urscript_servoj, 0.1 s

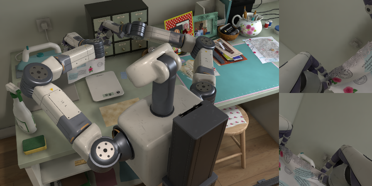R joints 89 50 -74 101 -129 36 -123, 686 -126 590, 50 46 -74, 77 16 62, 0, tips 16 35 125, 17 50 125, 6 44 65, -10 42 57, -21 41 52. L joints 116 14 -107 92 37 -84 86, 689 38 590, 59 29 -75, -78 -1 -62, 0, tips 14 -39 124, 16 -56 125, 6 -45 65, -10 -42 58, -22 -41 53. Torso joints 533. Base. Camera -441 451 1344, 60 -44 -67, -60 -80 -1
servoj([1.5452, 0.8658, -1.2908, 1.7543, -2.2512, 0.6214, -2.1540]) # right
rq_move(255) # right
set_thumb([0.016, 0.035, 0.125]) # right
set_index([0.017, 0.050, 0.125]) # right
set_middle([0.006, 0.044, 0.065]) # right
set_ring([-0.010, 0.042, 0.057]) # right
set_little([-0.021, 0.041, 0.052]) # right
servoj([2.0188, 0.2508, -1.8671, 1.6111, 0.6451, -1.4628, 1.5056]) # left
rq_move(255) # left
set_thumb([0.014, -0.039, 0.124]) # left
set_index([0.016, -0.056, 0.125]) # left
set_middle([0.006, -0.045, 0.065]) # left
set_ring([-0.010, -0.042, 0.058]) # left
set_little([-0.022, -0.041, 0.053]) # left
set_torso([0.533])
set_base([0.000, 0.000, 0.0000])

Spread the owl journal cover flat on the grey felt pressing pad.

servoj([1.5228, 0.7088, -1.2831, 1.6149, -2.3971, 0.6515, -2.0737]) # right
set_thumb([0.016, 0.047, 0.121]) # right
set_index([0.019, 0.037, 0.120]) # right
set_middle([0.006, 0.045, 0.064]) # right
set_ring([-0.010, 0.043, 0.056]) # right
set_little([-0.021, 0.042, 0.051]) # right
servoj([1.9830, 0.3140, -1.9049, 1.5098, 0.5834, -1.2627, 1.4507]) # left
set_thumb([0.016, -0.048, 0.121]) # left
set_index([0.018, -0.046, 0.121]) # left
set_middle([0.006, -0.045, 0.063]) # left
set_ring([-0.010, -0.042, 0.057]) # left
set_little([-0.022, -0.041, 0.052]) # left
